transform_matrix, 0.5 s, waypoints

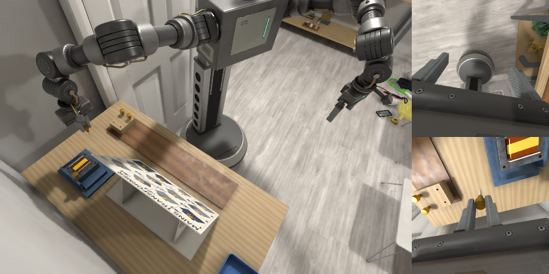R 98 -774 164, 0 1 -100, 31 -95 -1, 19. L 611 71 279, 0 0 -100, 0 -100 0, 110. Base. Camera 785 -710 901, -45 36 -82, 54 84 7
right matrix: 0.952 0.306 -0.005 0.098 0.306 -0.952 0.005 -0.774 -0.003 -0.006 -1.000 0.164; gripper: 0.019
left matrix: 1.000 0.000 0.000 0.611 0.000 -1.000 0.000 0.071 0.000 0.000 -1.000 0.279; gripper: 0.110
base: 0.000 0.000 0.000

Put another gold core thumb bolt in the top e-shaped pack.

right matrix: 0.306 0.952 -0.003 0.149 0.952 -0.306 0.004 -0.853 0.003 -0.004 -1.000 0.162; gripper: 0.000
left matrix: 1.000 0.000 0.000 0.611 0.000 -1.000 0.000 0.070 0.000 0.000 -1.000 0.279
